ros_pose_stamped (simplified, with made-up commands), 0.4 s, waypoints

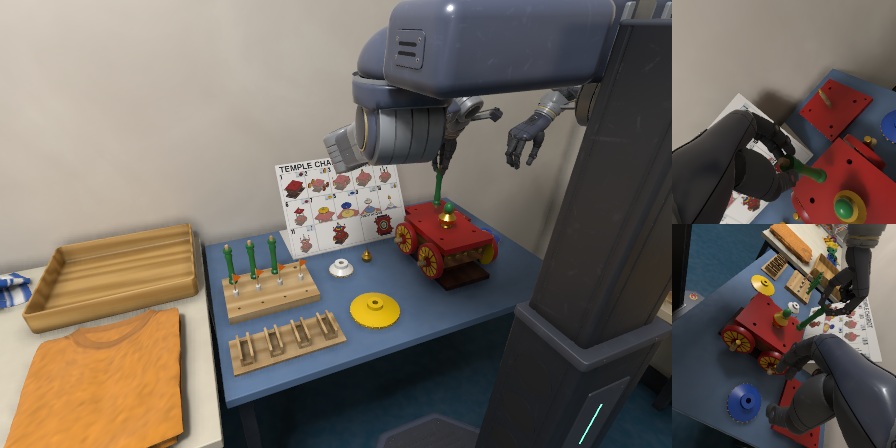R 424 -421 242, 0 0 -100, 0 100 0, 39, tips 15 20 124, 24 74 126, 7 73 125, -10 41 66, -22 39 59. L 471 -167 244, 0 0 -100, -97 25 0, 15, tips 15 -33 124, 25 -62 125, 7 -63 125, -10 -43 56, -22 -42 51. Base. Camera -343 458 625, 82 -30 -49, -35 -94 -2
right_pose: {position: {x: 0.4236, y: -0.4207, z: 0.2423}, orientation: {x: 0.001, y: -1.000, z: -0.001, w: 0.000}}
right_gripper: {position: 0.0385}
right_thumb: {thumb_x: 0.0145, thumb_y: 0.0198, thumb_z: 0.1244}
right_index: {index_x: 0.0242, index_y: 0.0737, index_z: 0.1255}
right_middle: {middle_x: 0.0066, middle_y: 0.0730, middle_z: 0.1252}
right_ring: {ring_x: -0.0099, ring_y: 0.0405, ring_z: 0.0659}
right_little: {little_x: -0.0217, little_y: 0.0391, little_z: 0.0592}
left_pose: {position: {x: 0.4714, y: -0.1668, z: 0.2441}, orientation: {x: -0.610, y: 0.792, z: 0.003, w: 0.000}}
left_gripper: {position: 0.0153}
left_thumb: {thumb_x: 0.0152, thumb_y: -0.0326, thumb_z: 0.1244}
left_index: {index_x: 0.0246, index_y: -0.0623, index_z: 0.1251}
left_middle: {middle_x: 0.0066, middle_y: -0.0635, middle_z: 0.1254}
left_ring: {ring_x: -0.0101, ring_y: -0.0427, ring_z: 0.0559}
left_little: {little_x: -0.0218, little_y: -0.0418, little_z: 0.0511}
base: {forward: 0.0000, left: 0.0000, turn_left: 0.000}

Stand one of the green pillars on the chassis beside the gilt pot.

right_pose: {position: {x: 0.4235, y: -0.4199, z: 0.2424}, orientation: {x: 0.000, y: -1.000, z: -0.001, w: 0.000}}
right_gripper: {position: 0.0389}
right_thumb: {thumb_x: 0.0147, thumb_y: 0.0195, thumb_z: 0.1244}
right_index: {index_x: 0.0242, index_y: 0.0739, index_z: 0.1255}
right_middle: {middle_x: 0.0066, middle_y: 0.0736, middle_z: 0.1256}
right_ring: {ring_x: -0.0099, ring_y: 0.0405, ring_z: 0.0660}
right_little: {little_x: -0.0212, little_y: 0.0389, little_z: 0.0582}
left_pose: {position: {x: 0.4664, y: -0.2218, z: 0.2241}, orientation: {x: -0.613, y: 0.790, z: 0.003, w: 0.000}}
left_gripper: {position: 0.0003}
left_thumb: {thumb_x: 0.0172, thumb_y: -0.0575, thumb_z: 0.1144}
left_index: {index_x: 0.0223, index_y: -0.0507, index_z: 0.1213}
left_middle: {middle_x: 0.0057, middle_y: -0.0504, middle_z: 0.1194}
left_ring: {ring_x: -0.0106, ring_y: -0.0422, ring_z: 0.0561}
left_little: {little_x: -0.0212, little_y: -0.0413, little_z: 0.0516}
base: {forward: 0.0000, left: -0.0005, turn_left: 0.000}
